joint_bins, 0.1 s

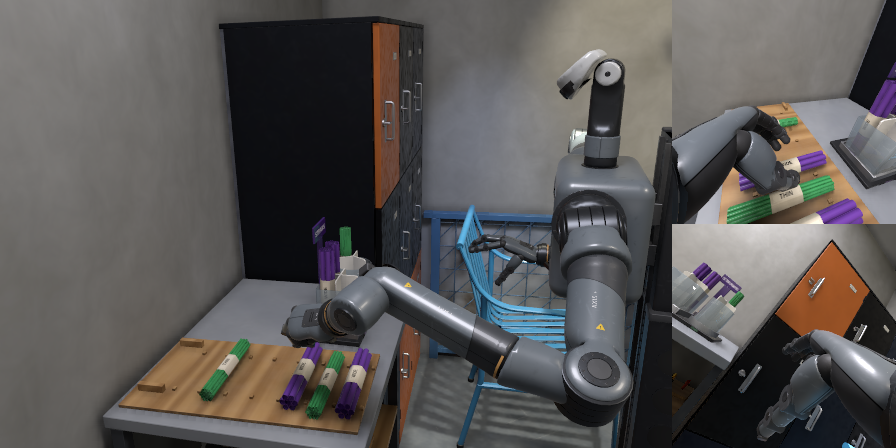R joints -20 102 -67 137 -89 -85 145, 292 -271 62, 78 1 -62, 62 0 78, 96, tips 17 -13 122, 29 106 123, 6 107 125, -18 107 121. L joints -8 60 14 117 81 -54 32, 540 353 130, 13 -63 -77, -99 -13 -6, 41, tips 16 -18 124, 26 -76 125, 6 -76 125, -13 -41 66. Torso joints 606. Base. Camera 136 1256 663, 35 -89 -30, -93 -36 -4

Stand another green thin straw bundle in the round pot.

128 128 128 128 128 128 128 255 128 128 128 128 128 128 128 128 128 128 128 128 122 131 129 128 120 128 124 110 128 128 128 128 128 128 128 128 128 128 128 128 128 128 128 128
